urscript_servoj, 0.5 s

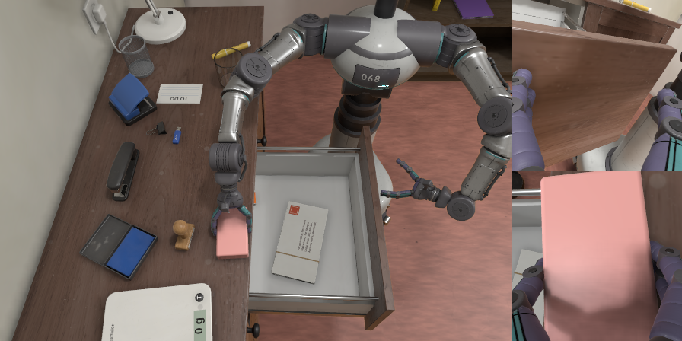R joints 104 35 57 43 124 44 -102, 551 -294 240, 60 12 -79, 20 -98 0, 64, tips 0 -37 97, 8 37 97, -8 38 97. L joints 95 26 28 71 35 -85 -41, 321 75 177, -37 -93 -7, -92 35 20, 83, tips 0 50 96, 8 -49 97, -8 -49 97. Torso joints 155. Camera 884 -142 1054, -52 -13 -85, -17 98 -5
servoj([1.8079, 0.6083, 0.9943, 0.7496, 2.1604, 0.7732, -1.7825]) # right
rq_move(60) # right
set_thumb([0.000, -0.037, 0.097]) # right
set_index([0.008, 0.037, 0.097]) # right
set_middle([-0.008, 0.038, 0.097]) # right
servoj([1.6533, 0.4494, 0.4888, 1.2399, 0.6160, -1.4795, -0.7122]) # left
rq_move(0) # left
set_thumb([0.000, 0.050, 0.096]) # left
set_index([0.008, -0.049, 0.097]) # left
set_middle([-0.008, -0.049, 0.097]) # left
set_torso([0.155])

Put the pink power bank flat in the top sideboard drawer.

servoj([1.9189, 0.6280, 0.9915, 0.7933, 2.1404, 0.8618, -1.7526]) # right
rq_move(106) # right
set_thumb([0.000, -0.005, 0.091]) # right
set_index([0.008, 0.009, 0.094]) # right
set_middle([-0.008, 0.009, 0.094]) # right
